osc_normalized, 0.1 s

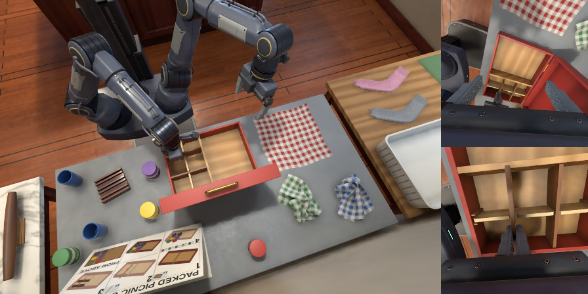R 390 120 879, 0 0 -100, 100 0 0, 5. L 380 406 1112, 6 -20 -98, 96 26 0, 110. Base. Camera 745 204 1730, -37 10 -93, 30 95 -2

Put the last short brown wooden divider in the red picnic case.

[0.001, -0.002, -0.015, 0.000, 0.000, 0.000, 1.00, 0.000, 0.000, 0.000, 0.000, 0.000, 0.000, -1.00, 0.000, 0.000, 0.000]
